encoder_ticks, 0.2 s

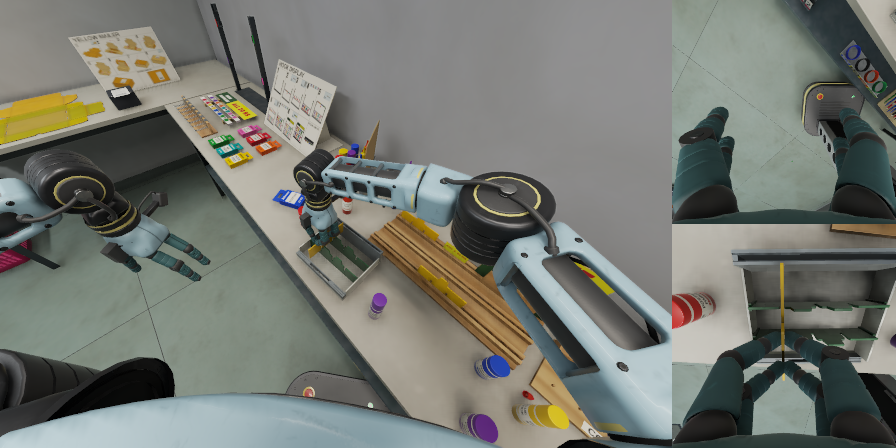R joints 89 -10 -105 58 -83 78 14, 473 105 94, -1 -1 -100, -59 -81 1, 0, tips 19 -8 131, 19 6 131, -19 5 130, -19 -5 130. L joints 87 107 -85 136 -88 91 -62, 299 388 181, 0 0 -100, 0 -100 0, 112, tips 19 66 131, 19 -66 131, -19 -66 131, -19 66 131. Torso joints 663. Base. Camera 128 14 597, 62 9 -78, 15 -99 0
3061,1930,859,2708,1105,2932,2206,0,19,-8,131,19,6,131,-19,5,130,-19,-5,130,3041,3269,1079,3591,1049,3083,1347,112,19,66,131,19,-66,131,-19,-66,131,-19,66,131,663,0,0,2048

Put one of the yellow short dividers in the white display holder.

3050,1927,852,2700,1100,2923,2203,0,19,5,125,19,-14,120,-19,-11,121,-19,10,121,3041,3269,1079,3591,1049,3083,1347,112,19,66,131,19,-66,131,-19,-66,131,-19,66,131,663,0,0,2048
